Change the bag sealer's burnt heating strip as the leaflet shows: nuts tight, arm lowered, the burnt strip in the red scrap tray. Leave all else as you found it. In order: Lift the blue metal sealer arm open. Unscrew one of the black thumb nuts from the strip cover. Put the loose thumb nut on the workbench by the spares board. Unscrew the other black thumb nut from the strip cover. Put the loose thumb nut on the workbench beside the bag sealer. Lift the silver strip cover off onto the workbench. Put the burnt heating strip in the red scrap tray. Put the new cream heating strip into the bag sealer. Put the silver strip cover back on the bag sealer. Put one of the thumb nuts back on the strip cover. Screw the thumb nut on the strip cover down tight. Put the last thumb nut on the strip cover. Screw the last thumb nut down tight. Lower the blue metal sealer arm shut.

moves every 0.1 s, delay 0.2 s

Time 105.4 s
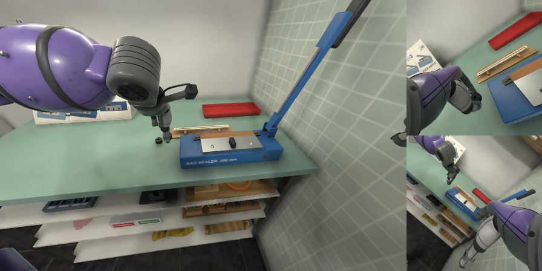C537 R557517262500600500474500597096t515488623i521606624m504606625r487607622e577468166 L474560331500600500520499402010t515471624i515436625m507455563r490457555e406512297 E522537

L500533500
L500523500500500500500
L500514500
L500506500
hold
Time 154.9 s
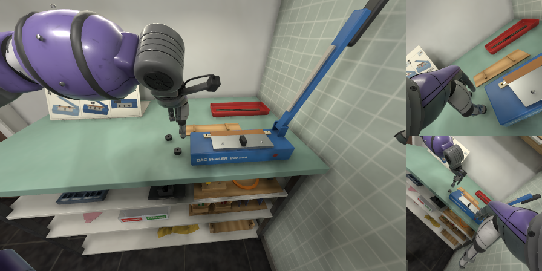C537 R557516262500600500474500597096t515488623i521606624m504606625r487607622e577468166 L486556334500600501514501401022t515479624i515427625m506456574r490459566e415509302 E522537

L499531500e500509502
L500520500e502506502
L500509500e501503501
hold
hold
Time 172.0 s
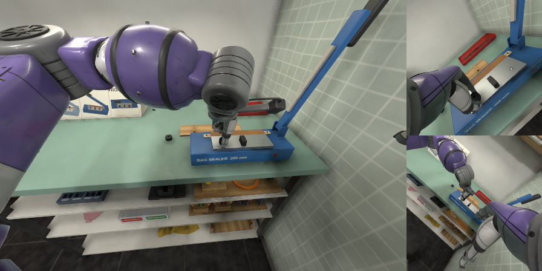C537 R557516262500600500474500597096t515488623i521606624m504606625r487607622e576468166 L518560327499600500480500402010t516471624i515436625m506456571r490460563e438508311 E522537

L500499500500553499500
L500500500500550499500m500500497r500499497
L500500501499549499500
L500499501499551499500m500500497r500499498e510526508
L500500501499552499500t500490497i501510497r500499499
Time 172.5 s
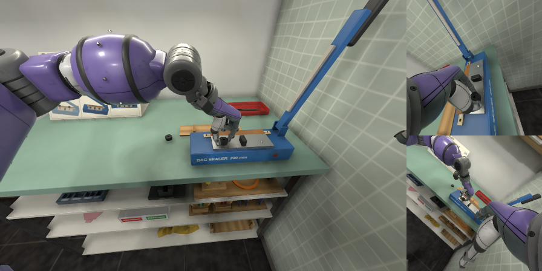C537 R557516262500600500474500597096t515488623i521606624m504606625r487607622e576468166 L518560327498600501408499462010t516471624i516436625m506456567r490460559e422516308 E522537

L500500500499545499500t499496499i500504499m500500499
L501499500499529499500t499500500i500499500m500500502r500501501
L501500500500498500500t499501500m500500502r500501501
L500500500500466501500t499501500i500498500
L500500500500450501500t499502500i500497500
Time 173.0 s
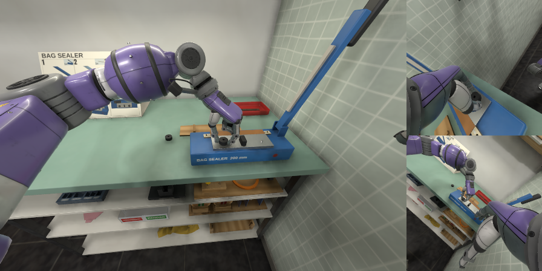C537 R557516262500600500474500597096t515488623i521606624m504606625r487607622e576467166 L518560327500600500408500538011t516472624i515435625m506456565r490458557e430525312 E522537

L500500499500447500500t500503500i500497500e483483491
L500500499500448499500
L500499500500449499500t500502500m500500501r500500501
L500500500500448500500i500499500m500500504r500501505
L501500500500446500500m500500506r500501506
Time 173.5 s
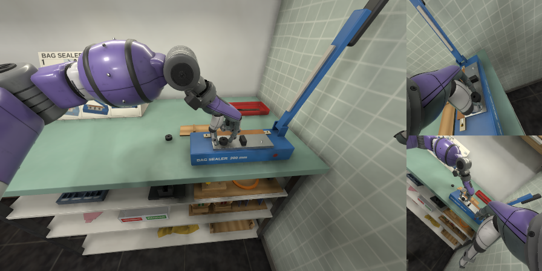C537 R557516262500600500474500597096t515488623i521606624m504606625r487607622e576467166 L518560327499600500407499463016t516475624i515431625m506456566r490459558e422520308 E522537

L501500500500442500500m500500506r500500506
L501499500501441500500m500501503
L501500500501441501500t500496500i500503500m500500503r500500503e557485509
L501500500500441502500t500495500i500504500e557473502
L500500500500445502500r500500501e553464494
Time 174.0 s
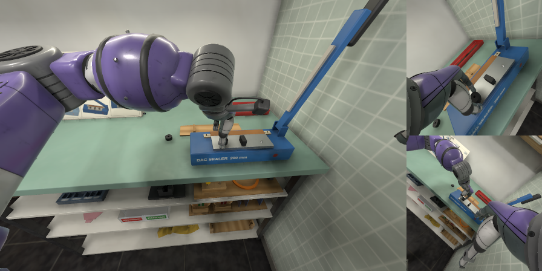C537 R557516262500600500474500597096t515488623i521606624m504606625r487607622e576467166 L518560327501600499479499402018t515476624i515430625m506457573r490460565e437514313 E522537

L500499500500458501500t500496500i500504500e539471492
L499499499500474501500t500496500i500504500
L499500499500488501500t499500500i499500500
Lt500495499i500505499m500500499r500500499
Lt500490497i501509497m500500497r500500497
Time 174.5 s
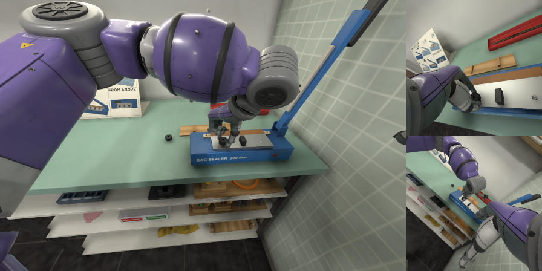C537 R557516262500600500474500597096t515488623i521606624m504606625r487607622e576467166 L518560327501600500557500418011t515471625i515434626m506457574r490460566e458502311 E522537

L500500500t501487496i502512496
L500500500500507500500m500500497r500500497
L500500500500528500500t501487497i502513497m500500497r500500497e477499500
L500500500499548499500m500500497
L500500501499558500500m500500497r500500497e447503497
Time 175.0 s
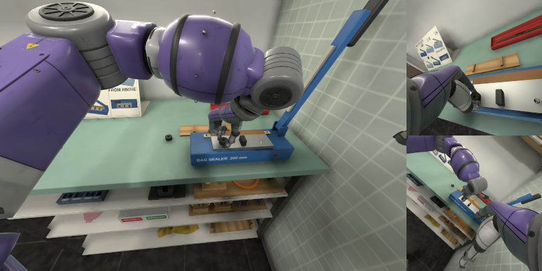C537 R557516262500600500474500597096t515488623i521606624m504606625r487607622e576467166 L518561327500600500557500418009t515470624i515435625m507457571r490460563e459502311 E522537

L500500501500558500500m500500497r500500497
L500500500500558499500
L500500500500558499500t501486496m500500497r500499497e450519491
L500500500500554499500
L500500500500551499500t501487496m500500497
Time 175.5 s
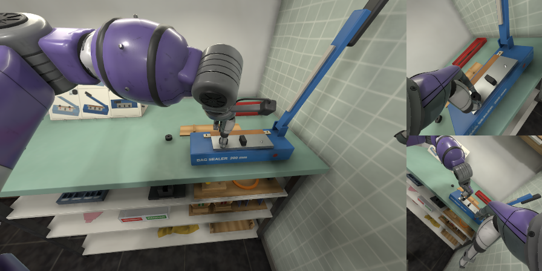C537 R557516262500600500474500597096t515488623i521606624m504606625r487607622e576468166 L518560327499600500465499406009t515470625i515435625m507456567r490460559e434506310 E522537

L500500500499550499500m500499498r500499499
L500500501500548500500
L501500501500550500500e506524507
L501500500500551500500e518529512
L500500500500549499500t500492498i501507498r500499500
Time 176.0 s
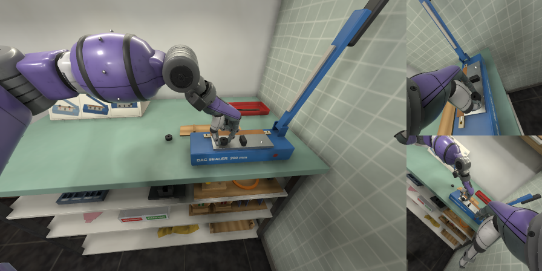C537 R557516262500600500474500597096t515488623i521606624m504606625r487607622e576468166 L518560327499600500404499472010t516470624i515435625m507456563r490458556e422515307 E522537

L501500500500537499500t500498500i500501500r500499500
L501500500500515500500t499500500i500499500r500501500
L500501500500481502500t499501500i500498500r500501500
L499501500500456502500t499501499i500497500
L499500499500447500500t499502500i500497500e477485489
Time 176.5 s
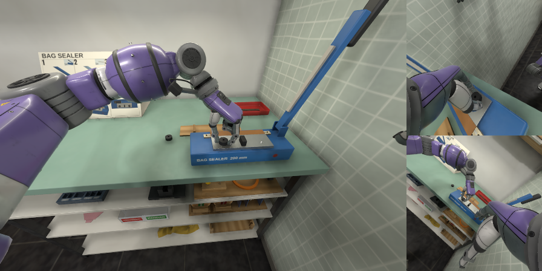C537 R557516262500600500474500597096t515488623i521606624m504606625r487607622e576467166 L518560327501600500407501537012t517473625i516435626m507455563r490457556e430525312 E522537

L500500499500448500500t500505500i500495500m500501503r500501503
L501500499500449500500m500500506r500501505
Re501500500 L501500500501449500500t500502500i500498500m500500506r500500507e509492503
L500500500501447500500t499500500m499500506r500501506
L500499500500444500500m499501505r500501505
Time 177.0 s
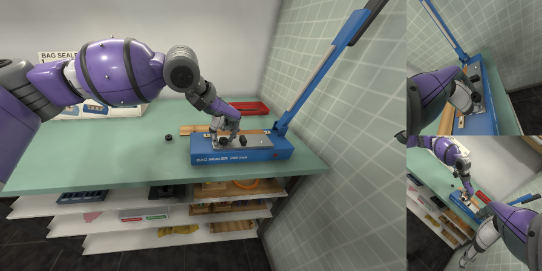C537 R557516262500600500474500597096t515488623i521606624m504606625r487607622e576467166 L518560327499600499411499455019t516477625i516429626m507456566r490459559e422518308 E522537

L501499500500442500500e546483511
L501500500501440501500t500497500i500501500m500500503e555478509
L500500500501441502500t500494500i499505500e558481506
L500500499500442502500t500494500e556474499
L500500500500451501500t500494500i500506500e546475495
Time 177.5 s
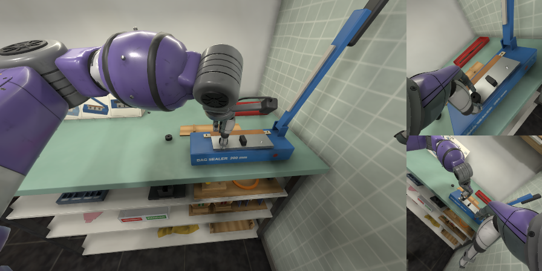C537 R557515261500600499474501597096t515488623i521606624m504606625r487607622e577468166 L518560327501600499490499400018t515476625i516429626m506457573r490460566e440511313 E522537

L499500500500467502500i500506500
L499499500500499501500t501495499i501505499m500500499
L500500500500532501500t501490497i501509497m500500497r500499498
L499500500500552500500t502487496i502512496r500500497
L499500500500558500500m500500497
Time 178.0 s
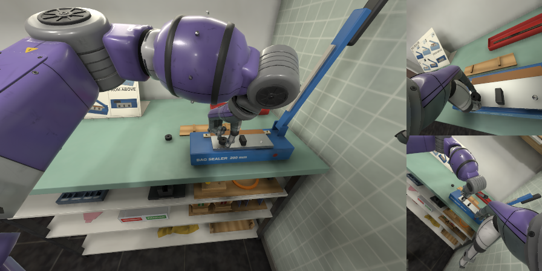C537 R557516261500600500474500597096t515488623i521606624m504606625r487607622e576468166 L518560327500600500551500414011t514471625i515434626m506457574r490460566e456504312 E522537

L500499500500558500500t500485496i502513497m500500497r500500497e446511493
L500499500500558500500m500500497r500500497
L500499500500555499500t499486496m500500497
L500500500499553499500i502513496m500500497r500500497
L500500501499552499500e477514493
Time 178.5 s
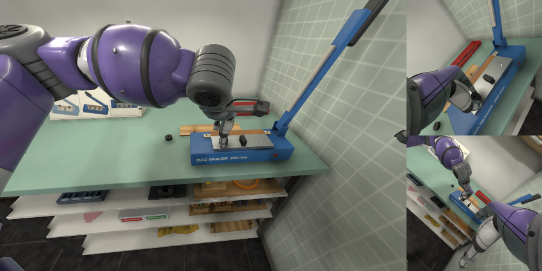C537 R557516262500600500474500597096t515488623i521606624m504606625r487607622e577468166 L518560327499600500456499410009t516470625i515435626m506456569r490460561e432509310 E522537

L500499501500550499500m500500497r500499497
L500499501500550499500
L500500501499552499500t500486496m500500497e512525509
L501500501499553499500t500489497i501510497r500499499
L501499501499542499500t500496499i501504499m500499500r500499500
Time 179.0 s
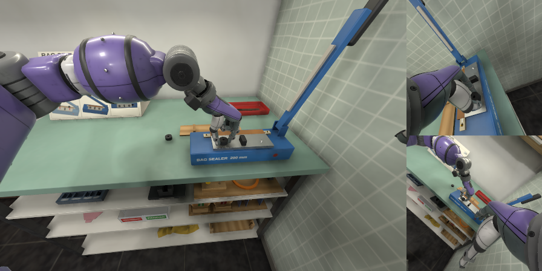C537 R557515261500600500474500597096t515488623i521606624m504606625r487607622e577468166 L518560327499600501402499480009t516470625i516436626m506456565r490459557e422517308 E522537

L501499500499527500500t499500500i500499500m500500502r500500501
L501500500499495500500t499501500i500499500r500501501
L500500500499465500500t498502500i500498500e481490492
L500500500500451500500i500497500
L500499499500450500500t500505500i500495500m500500501r500500501
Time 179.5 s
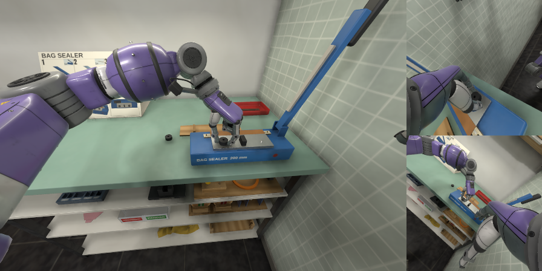C537 R557516262500600500474500597096t515488623i521606624m504606625r487607622e576468166 L518561327500600500406500533012t517472625i516434626m506456565r490459558e429524311 E522537

L501499499500451500500t500505500i500495500m500500504r500501504
L500500500500451500500i500498500m500500506r500501506
L500500500500449499500t499501500m500500506r500501506e513494506
L501500500500445499500m500500505r500500504
L501500500500444500500m500500502
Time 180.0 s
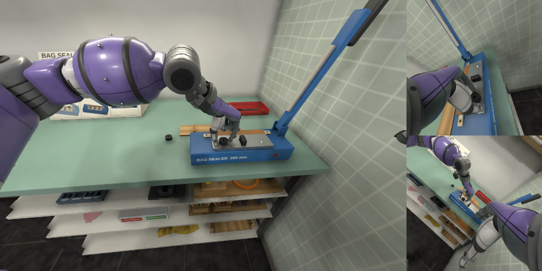C537 R557516262500600500474500597096t515488623i521606624m504606625r487607622e577468166 L518560327499600500414499449020t515478625i516428626m506456569r490460561e423517308 E522537

L501500500500441501500i499501500m500500502r500499501e549481511
L500500500500441501500t500494500i499504500r500500501e555477507
L500500500500441502500t500493500i499506500r500500501e557476503
L500500500500444502500t500493500i500506500e554474497
L500499500501458502500t500497499e540477494
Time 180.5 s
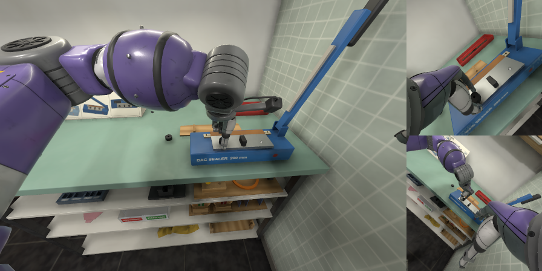C537 R557516262500600500474500597096t515488623i521606624m504606625r487607622e577468166 L518561327501600499498499400018t515477625i515430626m506457574r490460565e442510313 E522537

L500499499501478501500t501494498i501506498m500500499r500500499
L500500500500513501500t502489497i502510497m500500497r500500497
L500501500499542501500t502486496i502513496
L499500500499556500500m500500497r500500497
L500500500500559500500m500500497r500500497
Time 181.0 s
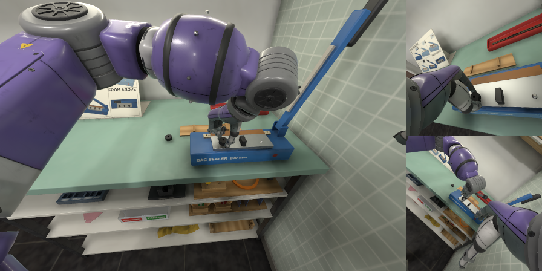C537 R557516262500600500474500597096t515488623i521606624m504606625r487607622e576468166 L518561327500600500547500412010t515471624i515435625m507457573r490460565e456503312 E522537

L500500500500559499500m500500497
L500500500500558499500m500500497r500500497e449517490
L500500500500556499500m500500497r500500497
L500499500500552499500
L500499501499550499500t500488497m500500497r500499498
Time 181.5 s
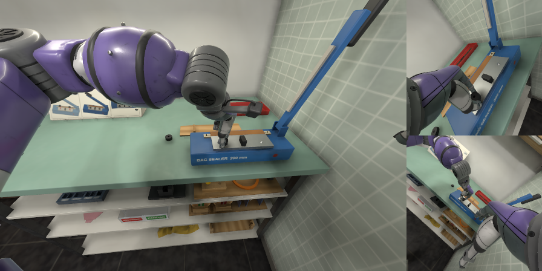C537 R557516262500600500474500597096t515488623i521606624m504606625r487607622e577468166 L518561327499600500449499414009t516470624i515435625m507456569r490460561e430510309 E522537

L500500501499549499500
L501500501500550499500m500500497r500499498
L501500501500550500500
L501499500500549500500t499491498i501508498m500499499
L501500500499538499500t499498500i500502500m500500501r500500501
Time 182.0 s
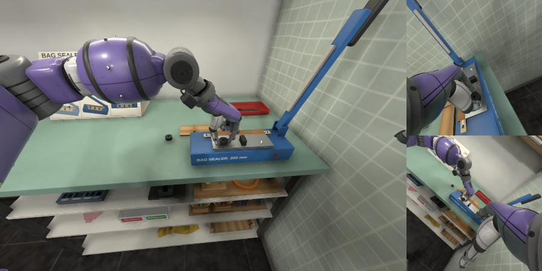C537 R557516262500600500474500597096t515488623i521606624m504606625r487607622e577468166 L518560327500600500401500487009t516471624i515436625m507456564r490459557e423518308 E522537

L500500500499525500500t499500500i500499500
L500500500500512500500t499501500i500498500
Lt499501500i500498500
Lt499502500i500497500
Lt499504499i500496500
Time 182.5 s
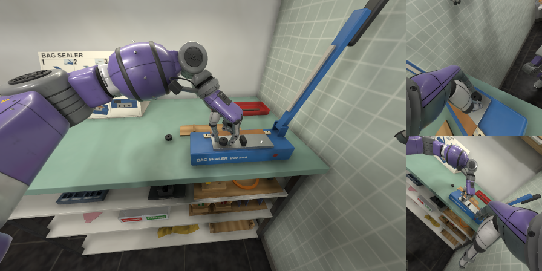C537 R557516262500600500474500597096t515488623i521606624m504606625r487607622e577468166 L518560327501600500410501544012t517472625i515434625m507456564r490459557e431523312 E522537

Li500498500
Li500499500m500500503r500501503
L500500500500494501500i500499500m500500506r500501505
L500500500500474501500m500500506r500501506
L500500500500455500500m499500506r500500505
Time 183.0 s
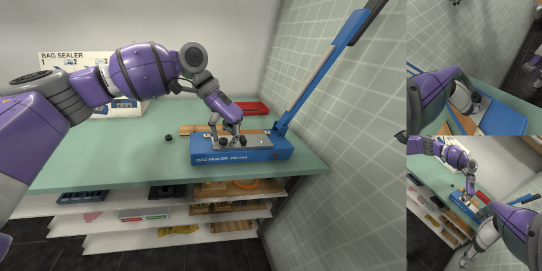C537 R557516262500600500474500597096t515488623i521606624m504606625r487607622e577468166 L518560327500600500410500544018t516477624i515431625m507456565r490459558e431524312 E522537

L499499499500448500500m499501503
L500499499500451500500m500500502r500500502e484482491
L501500500501451499500m500500502
L500500500501452499500r500500501e505491501
L500500499500451500500
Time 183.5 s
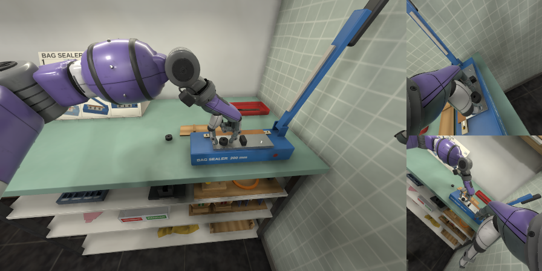C537 R557516262500600500474500597096t515488623i521606624m504606625r487607622e577468166 L518561327499600499403499476018t516477624i515429625m506457573r490460565e422518308 E522537

L501500500500446500500
L501500500500443500500m500499500
L501500500500442500500e550483510
L500500500500441501500t499497500i500505500e556481507
L500499500500441502500t499496500e557478502
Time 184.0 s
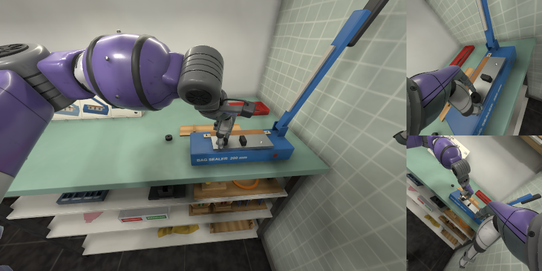C537 R557516262500600500474500597096t515488623i521606624m504606625r487607622e577468166 L518561327500600499461499408019t516477624i515429625m506457574r490460566e432513311 E522537

L500500500500448502500i500505500e550478497
L500500499500461502500t500497501i500505500e538480494
L500500499500485501500t500497501i500505500
L500500500500519501500t500496500i500501499e485494498
L499500500500546500500t500498499i500505499
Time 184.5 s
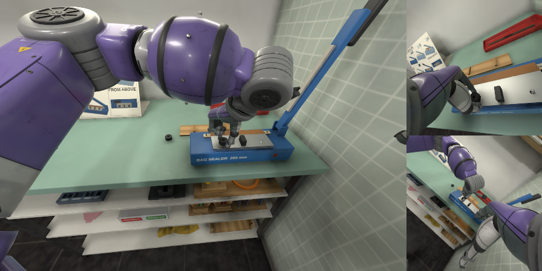C537 R557516262500600500474501597096t515488623i521606624m504606625r487607622e576468166 L518561327500600500551500414013t515473624i515434626m506456574r490460566e457503312 E522537

L499499499500557500500t500493498i501509498m500500499r500500499
L500500499500558500500t500489497i502514497m500500497r500500497
L500500499499559500500t500487496i502515495
L499500499499558499500t500487496i502515495m500500497r500500497e450521491
L499500500500555499500m500500497r500500497
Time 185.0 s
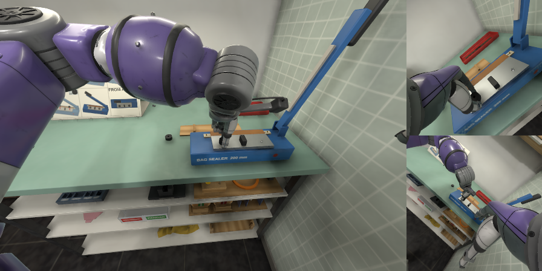C537 R557516261500600500474500597096t515488623i521606624m504606625r487607622e577468166 L518560327499600500484500401010t515471624i515435626m506456573r490460565e439505311 E522537

L500499500500552499500m500500497
L500499500499549499500m500500497r500500497
L500499501499549499500e494515501
L500499501499551499500m500500497r500499497e505521506
L500500501500552499500
